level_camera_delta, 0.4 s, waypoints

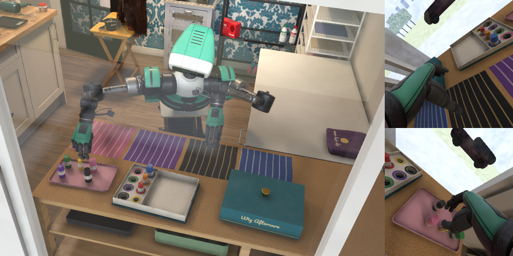R -383 1076 1242, -1 100 -1, -14 -1 -99, 28, tips 15 25 125, 24 68 125, 7 68 125, -10 40 66, -22 39 60. L 145 1017 1334, 0 100 0, 14 0 99, 96, tips 15 12 123, 21 -106 124, 4 -106 125, -13 -107 122, -28 -104 102. Base. Camera 1993, 4 59 81, 100 -7 0

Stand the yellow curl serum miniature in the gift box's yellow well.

R455536522500500500501t500500500m500500500r500500500l500500499 L500500500 B500500500
